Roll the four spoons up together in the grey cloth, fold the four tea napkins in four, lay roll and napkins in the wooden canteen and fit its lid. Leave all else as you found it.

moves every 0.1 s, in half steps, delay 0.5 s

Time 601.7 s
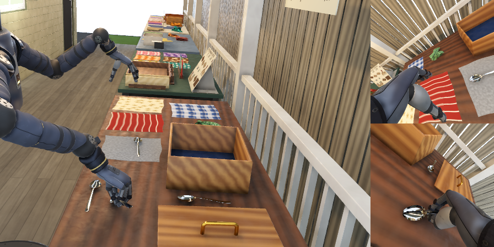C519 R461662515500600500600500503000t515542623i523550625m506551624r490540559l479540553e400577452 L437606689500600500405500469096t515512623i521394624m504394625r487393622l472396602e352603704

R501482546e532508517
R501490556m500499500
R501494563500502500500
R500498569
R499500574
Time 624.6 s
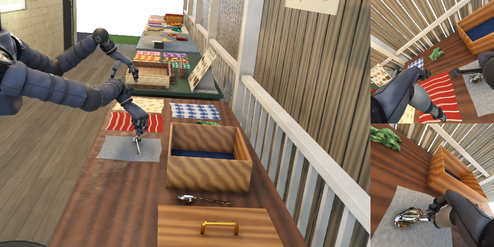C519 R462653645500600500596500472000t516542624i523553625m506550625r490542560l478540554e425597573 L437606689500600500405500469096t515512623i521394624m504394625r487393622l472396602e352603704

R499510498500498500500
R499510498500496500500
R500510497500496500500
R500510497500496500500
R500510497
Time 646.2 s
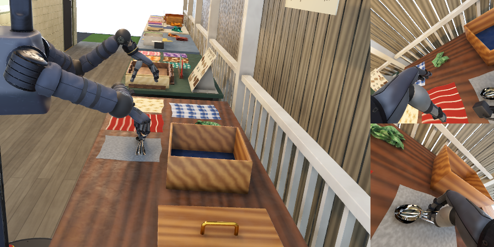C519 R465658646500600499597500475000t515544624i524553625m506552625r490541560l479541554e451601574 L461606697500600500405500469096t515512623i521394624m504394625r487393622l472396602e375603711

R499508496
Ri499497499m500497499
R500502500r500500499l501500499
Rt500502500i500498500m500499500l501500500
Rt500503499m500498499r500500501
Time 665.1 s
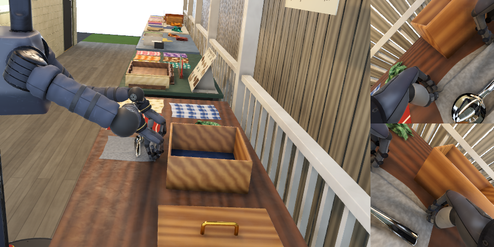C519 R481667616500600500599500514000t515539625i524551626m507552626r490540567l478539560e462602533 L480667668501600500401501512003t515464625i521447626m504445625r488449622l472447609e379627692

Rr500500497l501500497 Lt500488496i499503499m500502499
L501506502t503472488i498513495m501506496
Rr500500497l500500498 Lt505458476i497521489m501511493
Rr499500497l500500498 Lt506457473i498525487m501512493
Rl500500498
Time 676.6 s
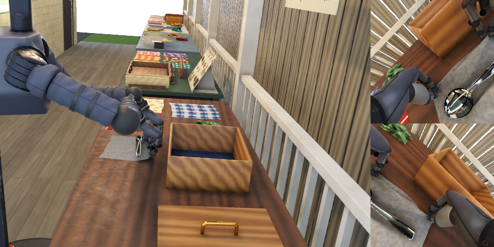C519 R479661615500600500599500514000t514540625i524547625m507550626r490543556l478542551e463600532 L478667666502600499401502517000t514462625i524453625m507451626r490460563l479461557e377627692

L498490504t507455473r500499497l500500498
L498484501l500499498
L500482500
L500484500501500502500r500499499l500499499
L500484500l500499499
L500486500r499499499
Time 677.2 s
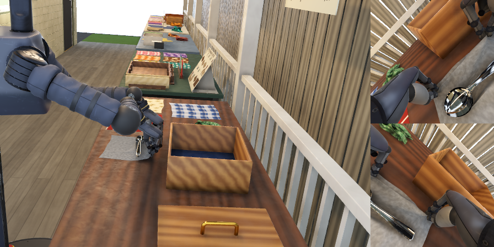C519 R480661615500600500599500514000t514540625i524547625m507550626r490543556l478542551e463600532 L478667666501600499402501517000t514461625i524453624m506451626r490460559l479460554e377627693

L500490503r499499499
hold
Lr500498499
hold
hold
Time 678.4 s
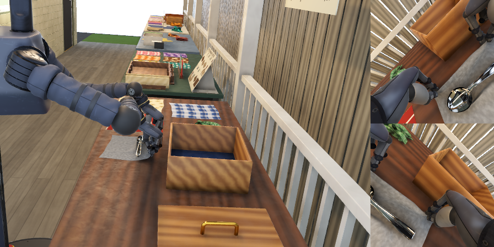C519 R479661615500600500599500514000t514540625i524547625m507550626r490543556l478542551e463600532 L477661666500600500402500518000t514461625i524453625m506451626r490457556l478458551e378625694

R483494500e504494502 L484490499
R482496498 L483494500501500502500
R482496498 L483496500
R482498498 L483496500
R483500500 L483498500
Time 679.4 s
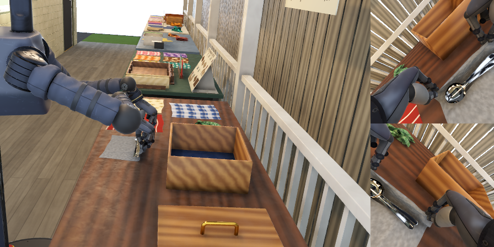C519 R471656615500600500599500515000t514540625i524547625m507550626r490543556l478542551e463599532 L470656666500600501402500517000t514461625i524453625m506451626r490457556l478458551e372624698

R483502500 L484500499
R487500499 L490500500
hold
hold
hold
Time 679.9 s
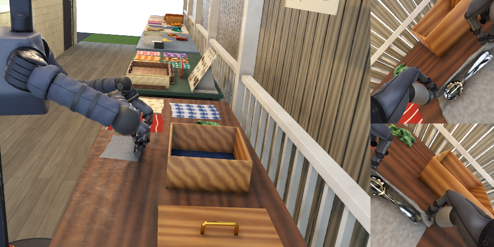C519 R467656615500600500599500514000t514540625i524547625m507550626r490543556l478542551e463601533 L465656666500600501402500517000t514461625i524453625m506451626r490457556l478458551e368624699

hold
hold
hold
hold
R494502499 L494500502
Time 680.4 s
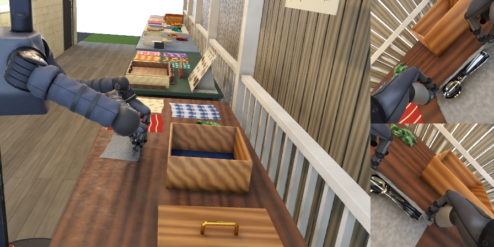C519 R464657615500600500599500515000t514540625i524547625m507550626r490543556l478542551e462602534 L462656666500600501402500517000t514461625i524453625m506451626r490457556l478458551e366623700

R490506500 L488502501
R486506500 L486504500
R486506500 L486504500
R487506499 L487502502499498498500
R487506499501500502500 L488502501
R487506499 L487504499
R487508499e499500506 L487506499
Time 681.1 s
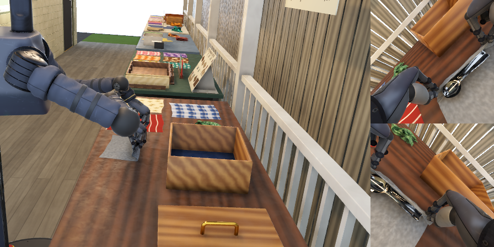C519 R463657615500600500599500515000t514540625i524547625m507550626r490543556l478542551e462603534 L461656666500600501402500518000t514461625i524453625m506451626r490457556l478458551e365623700

R487508499 L487506499
R488508501 L487506499
R487508499 L488506501
R489508498 L488506501
R490508500 L487506499
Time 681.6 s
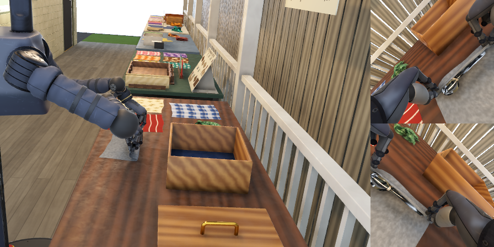C519 R459659615499600500599501515000t514540625i524547625m507550626r490543556l478542551e461604535 L457657666500600500401500517000t514461625i524453625m506451626r490457556l478458551e361623701

R490508500 L490506500
hold
hold
L500500500
hold
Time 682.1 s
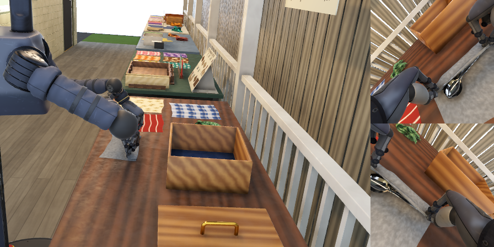C519 R456661615499600500599501515000t514540625i524547625m507550626r490543556l478542551e461606536 L454659666500600500401500517000t514461625i524453625m506451626r490457556l478458551e357623702

Rt507545473i492480489 L497500500t507456474
R497500500t505532483i496490495m498488491r500499502l500499501 Lt505468484i496510495m499511492r500501502l500501501
Rt502504496i500510501m499507498r500498506l501498505 L496500501t502496496i501491500m500492498r500502506l500501503
R494498499499500498500t501483500i500521502m499519500l500499506 L496498501t501516500i501475502m501481500r500501506l501503506
R494498499t501479500i499525500m499522500r500499508l501498507 L496498501t501521500i501476500m502478500r500502508l501502507
R494496499t500477501i499520499m500518501 L494496502498502501500t500522502i499480500m501480501
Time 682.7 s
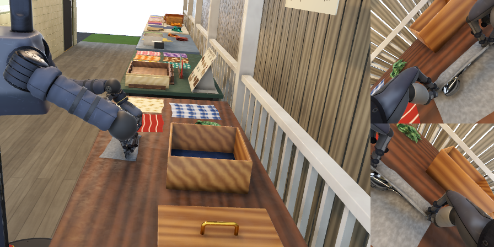C519 R454662615499600500599501515000t514540625i524547625m507550626r490543556l478542551e460607536 L453660666500600500401500517000t514461625i524453625m506451626r490457556l478458551e356623702

R493492500t500490500i499509499m500507500r500499503 L493492500t500510500i499493499m500491500
R493484500t500498500i500502500r500500501l500500501 L496486501500500500500t500502500i499499500m500498500l500500501
R497478500i500499500m500499500 L496480501r500500501
R499476498 L496478501
R497474500i500499500 L496478501
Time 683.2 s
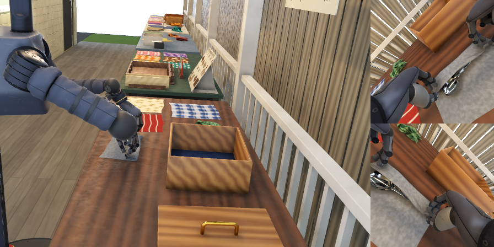C519 R453662615500600500599500515020t515530624i524565626m506566625r490541562l478540557e460607537 L452660666500600500401500517021t515470624i525433626m506435625r490459562l479461556e355622703

R497474500 L497478500
R497476500 L497476500
R497476500e504486509 L497476502
R497476500e506484508 L497476502
R496478501 L496480501
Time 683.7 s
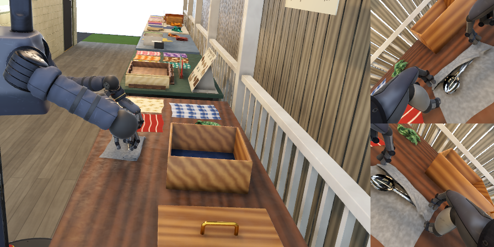C519 R452658615500600500599500515037t515521624i524573625m506573625r490540566l478539559e460606537 L450656667500600500401500517037t515479624i524427625m506427625r490460566l478461559e354620704

R497480500 L497484500
R497488500 L500490500
R500496500 L500496500
hold
hold
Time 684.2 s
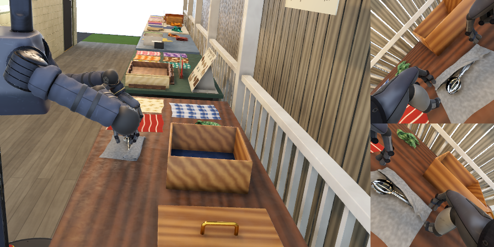C519 R451651615500600500599500514037t515521624i524573625m506573625r490540566l478539559e462603538 L449649667500600500402500517037t515479624i524427625m506427625r490460566l478461559e355618706

R497508500500502503500 L507510503501498504500
R494518499499504506500 L515520507502496506500
R493526500500504507500 L519528509502496506500
R492528499500504507500 L520530510500494507500
R492528499499504508500 L520530510501494509500
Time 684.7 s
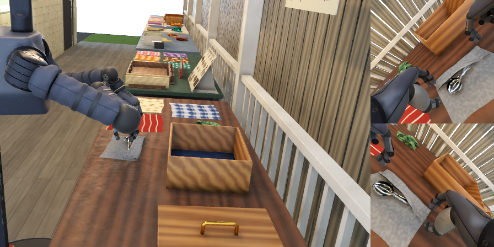C519 R451648615500600500599500515037t515521624i524573625m506573625r490540566l478539559e462602539 L449647667500600500402500517037t515479624i524427625m506427625r490460566l478461559e355617706

R493528497499504508500 L517530507503496508500
R494526499499504506500 L515530507501496504500
R496526498 L511528505500496503500
R497522500 L505524504501498502500
R497522500500500503500e497504500 L501522502
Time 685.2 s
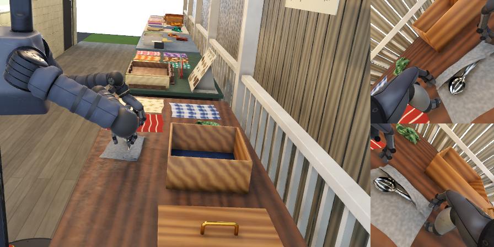C519 R449654614494600499599506511037t515521624i524573625m506573625r490540566l478539559e461605539 L453653669494600500401494513037t515479624i524427625m506427625r490460566l478461559e359620704

R498522501e498502501 L500520500
R500520500 L500520500
R500518500 L500518500
R500514500 L500516500
R500508500
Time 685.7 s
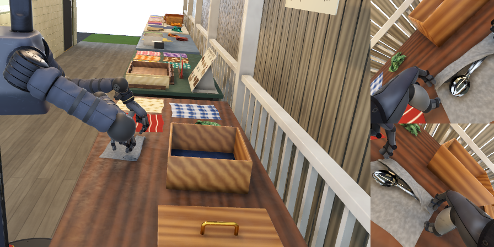C519 R448661614490600499599510509037t515521624i524573625m506573625r490540566l478539559e459609538 L456661671490599501401490510037t515479624i524427625m506427625r490460566l478461559e363622702

L499502498
hold
L500500500
hold
L500500500
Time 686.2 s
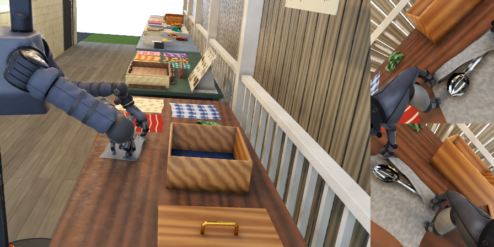C519 R447666614489599499599511509037t515521624i524573625m506573625r490540566l478539559e458610538 L456666671490599501401490510037t515479624i524427625m506427625r490460566l478461559e362624700

hold
L500502500
hold
R500502500
L500502500
R499500498
L500502500
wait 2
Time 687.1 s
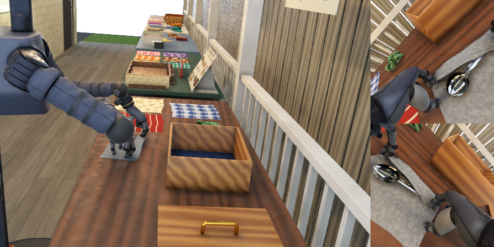C519 R447666614489599499599511509037t515521624i524573625m506573625r490540566l478539559e458610538 L456666671490599501401490510037t515479624i524427625m506427625r490460566l478461559e362624700

R507500500 L504502499501500502500
R514502500502502499500 L510504500
R517502500 L514504500
R516500498500500500500 L514502500
R516500498 L513502501i500497500
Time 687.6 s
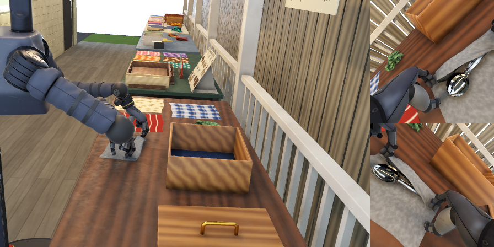C519 R447666614489599499599511509037t515521624i524573625m506573625r490540566l478539559e458611538 L456667671490599501401490510037t515479624i524428625m506427625r490460566l478461559e362624700

R516500498 L513504501
R516500501 L513504501i500496500
R516500501 L513502501i500495501
R516500498 L512502499
R516502498 L512502499
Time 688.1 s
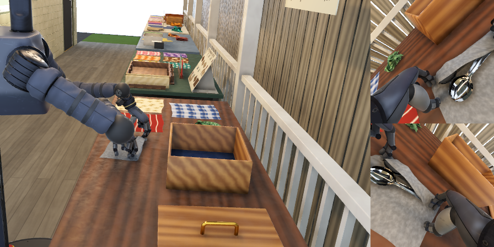C519 R450666614490599499599510508037t515521624i524572625m506573625r490540566l478539559e458610536 L459667671489599501401489510036t515479624i524430625m506427625r490460566l478461559e365624699

R516502501 L513504501i501495501
R516500501 L513504501
R516502498 L513504501i501495501
R513502498i500501500 L510504500
R509500499
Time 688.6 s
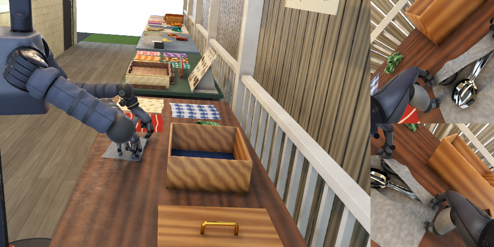C519 R455666614490599499599510508036t515521624i524572625m506573625r490540566l478539559e459609535 L462667671490599501401489510036t515479624i523429625m506427625r490460566l478461559e368625698

Ri500502500 L503504500
Ri500501500 Li500495501
hold
hold
Li500496501
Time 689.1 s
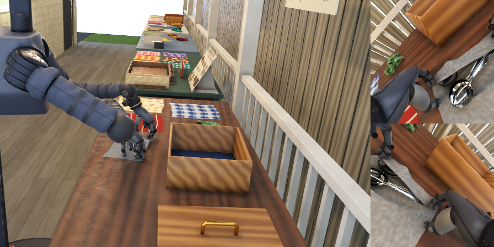C519 R459667614490599499599510508036t515521624i524572625m506572625r490540566l478539559e459608534 L465667671490599501401490510036t515479624i524428625m506427625r490460566l478461559e370625697

L500506500500498500500
R498502501500502497500 L499506498500494497500
R498504501501504492500 L498508497501488494500
R498504501500504490500 L498508497500486493500
R498502501500504490500i500499500e500500510 L498508497500486493500
R500504503501504492500 L499510498500484493500
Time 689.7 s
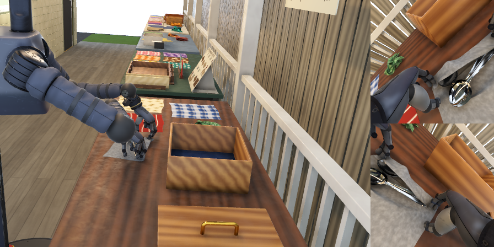C519 R459666614490599499599510508037t515521624i524573625m506573625r490540566l478539559e459608534 L465667671490599501401490510037t515479624i524427625m506427625r490460566l478461559e371625697

R500504503500504493500 L499510498501484492500
R498504501500504493500 L498510497501486492500
R500504500500504493500i500501500 L499508498500488493500
R500502500499502496500 L499508498
L500508500i501496500
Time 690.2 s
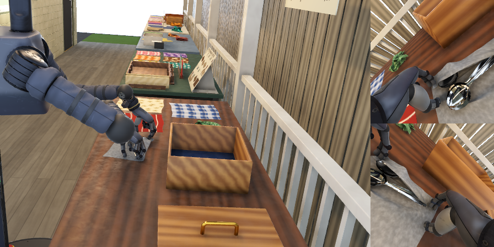C519 R459667614497600500600503505037t515521624i524573625m506573625r490540566l478539559e459609535 L465667670496600500400496500036t515479624i523428626m506427625r490460566l478461559e367627696

Li501498500
hold
Li500499500
Lt501497500i499503499m500501500
R503504500 Lt501492499i499506499m500504499r500500497l500499498
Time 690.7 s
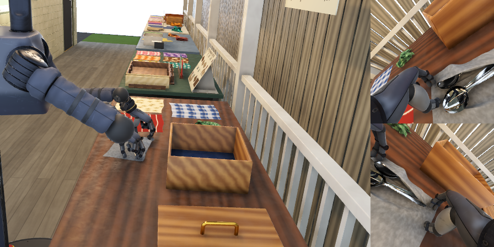C519 R459667614503600500600497502037t515521624i524572625m506573625r490540566l478539559e458610538 L465667670503600500401503489037t515479624i524425626m506427625r490460566l478461559e364630693

Lt501487498i499508499m500506499l501499497
Rt500501500 Lr500500497
Lt501494499r500500497l501499498
Li500503500r500500497l500500498
Lt500503501i500502500l500500498
Rt501501500 Lt499504501m500500501r500499497l500500498
Lr500499499
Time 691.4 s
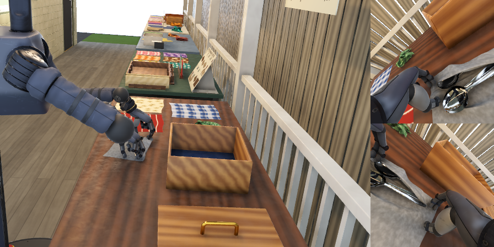C519 R459667614503600500600497502037t515521624i524573625m506573625r490540566l478539559e458610538 L465668670503600500401503489029t515474623i523429625m506431624r490460564l478461558e364630693

Lt500503501r500499500l500500501
Lt500503501r500500502
Rt501502500 Lr500500503l500500502
Ll500500502
Rt501497500i500505500m500505500 Lt500504501i500499500m500499500
Rt501486500i500513500m500513500 L500508500t499513503i501491503m500490502r500500502l500500502
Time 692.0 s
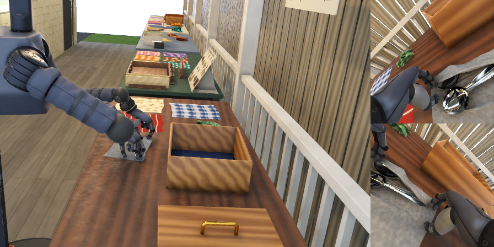C519 R459667614503600500600497502037t515521624i524573625m506573625r490540566l478539559e458610538 L465668670503600500401503489022t515470623i523432625m506433625r490459560l479460554e364630693

Rt501474499i500521500m500521500 Lt499528503i501476503m500473503
Rt502467498i500525500m500525500 Lt500540500i500465500m500466501r500501503l500500502
Rt501463493i500521499m500522500 L497510500t500538497i499470497m500471498r500500502
Rt501474492i500513498 Lt501533493i499482496r500500502
R501502502i500506499 L498508501t501521493i500494498r500500501l501501501
Rt499504502i500502500 Lt501513494
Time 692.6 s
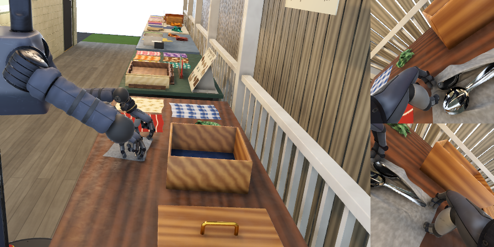C519 R459667614503600500600497502050t515516624i524581625m506581625r490540566l478539559e458610538 L466667670504600500401504489030t515473624i524429626m506428626r490459563l478460557e364630693

R500502500t498511505 Lt500502499
Rt499511505 L500502500t500493503m500499500
R500502500t499507503i500499500 Lt499490504
Rt500505502 Lt500492503
R502504499t500505502 Lt500495502
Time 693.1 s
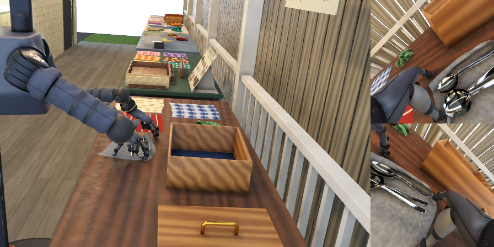C519 R459668614503600500600497502096t517475617i524606624m506606625r490540566l478539559e458610538 L465668670503600500401503489096t515520620i523395625m506395625r490459566l479461559e364630693

Rt500505502i500503499 Lt500495502
Rt500505502i500505499 Lt500495502
Rt500506502i501505498 L503504500t500495502
R504504499
Ri500501500 Lt501495502
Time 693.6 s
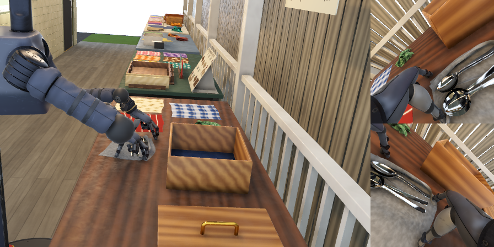C519 R459668614503600500600497502096t515485622i523602625m506606625r490540566l478539559e458610538 L465668670503600500401503489096t515515622i524395625m507394625r490460566l479461560e364630693

Rt500506502i500499501 L503504500t501495502
R504504499 Lt501494502
L503504500
R506504498 L506504501
hold
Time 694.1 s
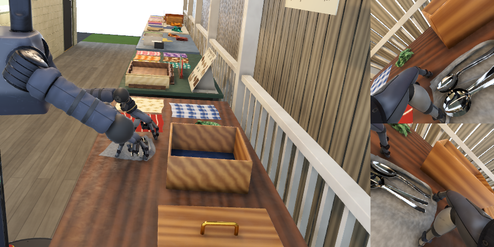C519 R459668614503600500600497502096t515487623i524607624m506606625r490540566l478539559e458610537 L465668670502600500401502489096t515514622i524395625m507394625r490460566l479461560e364630693

hold
R504504499 L503504500
hold
R507504500 L503506500
L503504500t501495501
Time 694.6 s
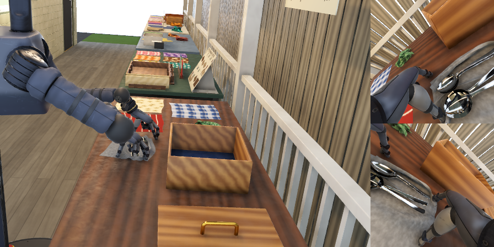C519 R459668614503600500600497502096t515488623i524604625m506606625r490540566l478539559e458610537 L466668670502600500401502489096t515512623i524395625m507394625r490460566l479461560e365630693

L504504502
R504504499 L504506502
R506506498 L503506500t501496501
L503504500
R506504498t501504501
L504506499t501497501
